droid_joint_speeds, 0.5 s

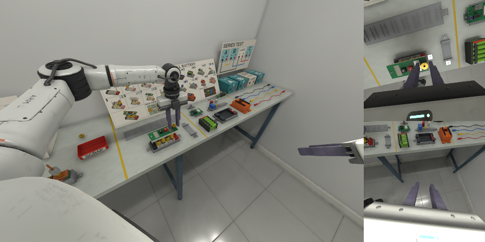R joints 80 62 -71 106 -94 66 4, 557 -225 182, 45 36 -82, 63 -77 0, 36. L joints 98 44 -103 80 -83 84 88, 540 287 101, 0 0 -100, 80 -60 0, 31. Torso joints 385. Base. Head 27 40. Camera 146 39 514, 68 35 -64, 46 -89 0

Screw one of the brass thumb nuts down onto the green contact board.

[0.00, 0.00, 0.00, 0.00, 0.00, 0.00, 0.00, 0.72, 0.04, 0.00, -0.07, 0.01, 0.03, -0.04, 2.06, 0.76, 0.002, 0.000, 0.000, 0.000, 0.00, 0.00]
